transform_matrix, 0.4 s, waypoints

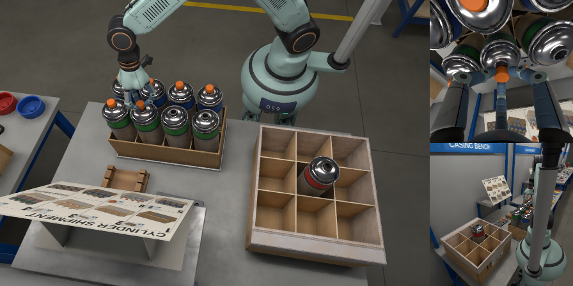R 293 -494 352, 17 -1 -98, 71 70 11, 25, tips 0 -20 146, 19 10 147, -17 10 146. Base. Camera 792 -156 1083, -47 -7 -88, -16 99 0
matrix: -0.687 0.705 0.172 0.293 0.714 0.700 -0.014 -0.494 -0.130 0.114 -0.985 0.352; gripper: 0.025; thumb: 0.000 -0.020 0.146; index: 0.019 0.010 0.147; middle: -0.017 0.010 0.146
base: 0.000 0.000 0.000

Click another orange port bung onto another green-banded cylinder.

matrix: -0.688 0.706 0.167 0.293 0.715 0.699 -0.007 -0.494 -0.122 0.115 -0.986 0.372; gripper: 0.038; thumb: 0.000 -0.027 0.146; index: 0.023 0.013 0.147; middle: -0.023 0.013 0.146
